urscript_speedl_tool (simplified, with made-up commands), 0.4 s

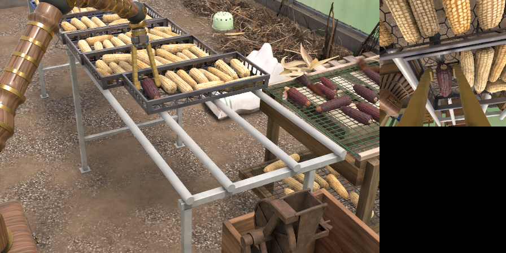R -190 1057 2151, 14 94 -32, 91 0 40, 70. Camera 1923, 0 51 86, 100 0 0

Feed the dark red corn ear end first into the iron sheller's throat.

speedl(in_tool([0.009, 0.001, -0.001, 0.00, 0.01, -0.01]), a=5)
rq_move(200)
